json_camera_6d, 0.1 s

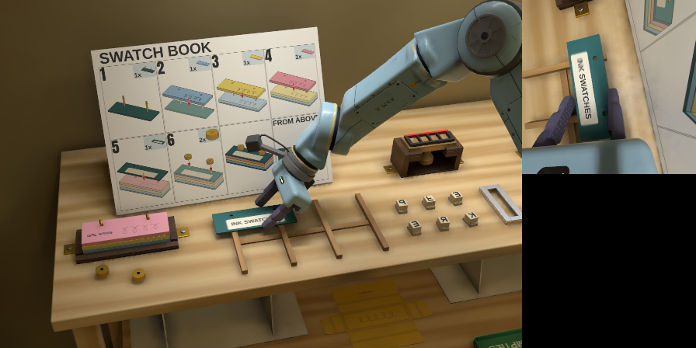R 3 52 1133, -64 68 36, -21 -61 76, 51. Base. Camera 763, 0 -79 -62
{"arm": {"position": [0.003, 0.052, 1.133], "rotation": [-0.740, -0.411, -0.533, -0.210, -0.610, 0.764], "gripper": 0.051}, "base": [0.000, 0.000, 0.000]}

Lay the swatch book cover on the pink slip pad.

{"arm": {"position": [0.004, 0.054, 1.133], "rotation": [-0.741, -0.411, -0.531, -0.209, -0.610, 0.764], "gripper": 0.040}, "base": [0.000, 0.000, 0.000]}
